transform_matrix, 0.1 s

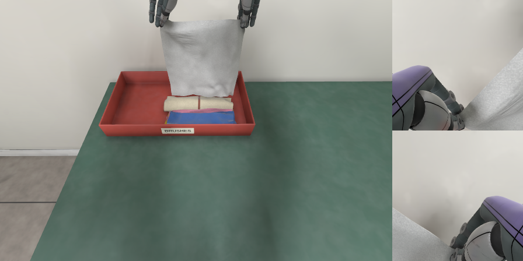R 668 -131 339, 18 0 -98, 98 1 18, 0, tips 13 46 123, 22 52 126, 2 49 125, -12 47 122. L 667 97 339, 16 36 -92, -98 -1 -17, 0, tips 15 -50 122, 23 -54 127, 5 -44 124, -13 -47 121. Base. Head 0 54. Camera 139 0 551, 59 0 -81, 0 -100 0
right matrix: -0.011 0.984 0.178 0.668 1.000 0.011 0.000 -0.131 -0.002 0.178 -0.984 0.339; gripper: 0.000; thumb: 0.013 0.046 0.123; index: 0.022 0.052 0.126; middle: 0.002 0.049 0.125; ring: -0.012 0.047 0.122
left matrix: 0.070 -0.985 0.160 0.667 -0.933 -0.008 0.360 0.097 -0.353 -0.175 -0.919 0.339; gripper: 0.000; thumb: 0.015 -0.050 0.122; index: 0.023 -0.054 0.127; middle: 0.005 -0.044 0.124; ring: -0.013 -0.047 0.121
base: 0.000 0.000 0.000
head: 0.001 0.944

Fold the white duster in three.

right matrix: -0.010 0.992 0.124 0.651 1.000 0.010 0.000 -0.131 -0.001 0.124 -0.992 0.332; thumb: 0.020 0.081 0.102; index: 0.018 0.025 0.113; middle: 0.005 0.039 0.119
left matrix: 0.053 -0.992 0.115 0.650 -0.933 -0.009 0.360 0.097 -0.356 -0.127 -0.926 0.331; thumb: 0.020 -0.081 0.102; index: 0.019 -0.028 0.114; middle: 0.005 -0.036 0.118; ring: -0.013 -0.048 0.121
head: -0.001 0.944
